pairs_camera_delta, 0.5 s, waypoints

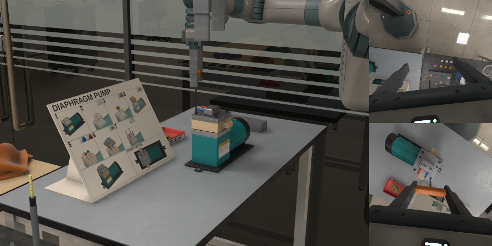R 37 -136 1635, 0 95 30, -18 29 -94, 79. L 46 -164 895, 0 95 30, -25 29 -93, 128. Base. Camera 640, 0 -96 -30

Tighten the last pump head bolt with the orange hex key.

R: position x=+0 y=+3 z=+1 rotation rx=-0.1 ry=+0.0 rz=+0.0 grip=-10 | L: position x=+0 y=+0 z=+0 | base forward=+0 left=+0 turn_left=+0.0
